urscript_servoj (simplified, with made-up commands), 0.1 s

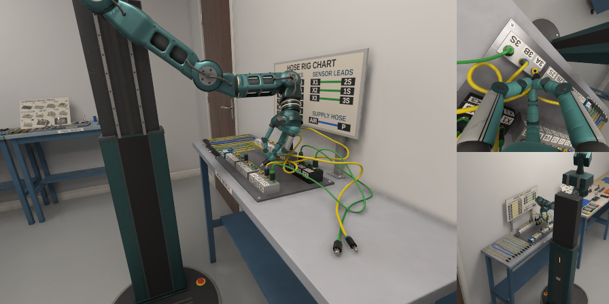R joints -78 44 46 -33 -96 -122, 226 426 981, -15 -41 -90, -97 -13 22, 2, tips 0 -10 152, 6 3 150, -9 5 152. Torso joints 829. Base. Camera 870 56 1230, -90 31 -30, 34 94 -6
servoj([-1.3542, 0.7637, 0.7983, -0.5813, -1.6799, -2.1273])
rq_move(252)
set_thumb([0.000, -0.010, 0.152])
set_index([0.006, 0.003, 0.150])
set_middle([-0.009, 0.005, 0.152])
set_torso([0.829])
set_base([0.000, 0.000, 0.0000])

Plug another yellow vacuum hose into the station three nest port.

servoj([-1.3616, 0.6854, 0.9730, -0.5973, -1.7162, -2.1434])
rq_move(255)
set_thumb([0.000, -0.005, 0.150])
set_index([0.003, 0.002, 0.149])
set_middle([-0.004, 0.002, 0.148])
set_base([0.000, 0.000, -0.0001])
